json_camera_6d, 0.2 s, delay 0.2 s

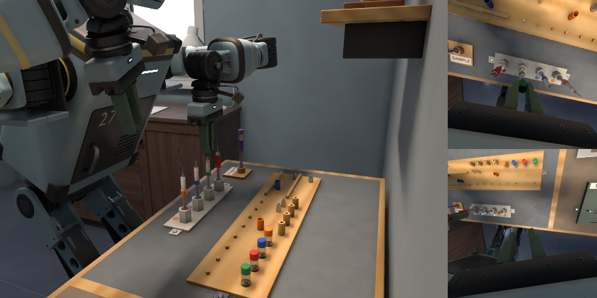R -157 -46 607, 12 86 50, -15 51 -84, 26. L -44 -5 920, 2 95 30, -40 28 -87, 15. Base. Camera 414, -2 -95 -30
{"right": {"position": [-0.157, -0.046, 0.607], "rotation": [0.981, -0.028, -0.191, -0.149, 0.515, -0.844], "gripper": 0.026}, "left": {"position": [-0.044, -0.005, 0.920], "rotation": [0.915, 0.102, -0.391, -0.403, 0.279, -0.871], "gripper": 0.015}, "base": [0.000, 0.000, 0.000]}

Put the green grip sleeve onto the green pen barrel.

{"right": {"position": [-0.157, -0.046, 0.607], "rotation": [0.981, -0.028, -0.191, -0.149, 0.515, -0.844], "gripper": 0.026}, "left": {"position": [-0.044, -0.002, 0.921], "rotation": [0.915, 0.099, -0.390, -0.402, 0.278, -0.872], "gripper": 0.009}, "base": [0.000, 0.000, 0.000]}
